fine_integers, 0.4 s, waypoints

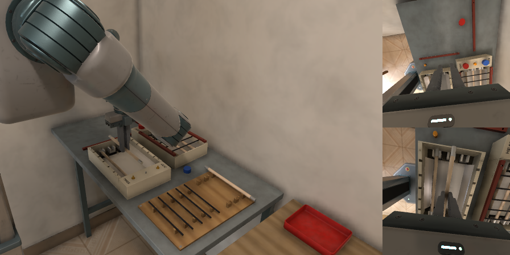R 395 190 84, 0 0 -100, 100 0 0, 11. L 477 420 220, 0 0 -100, 100 1 0, 25. Base. Camera -103 -767 725, 60 66 -45, 76 -65 5
39517,18966,8419,22172,22244,-91,1109,47750,41962,21988,22106,22233,6,2532,0,0,0

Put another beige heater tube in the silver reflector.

39260,19302,7400,22193,22276,-22,908,47780,41870,22003,22109,22235,2,2532,-3,6,-2
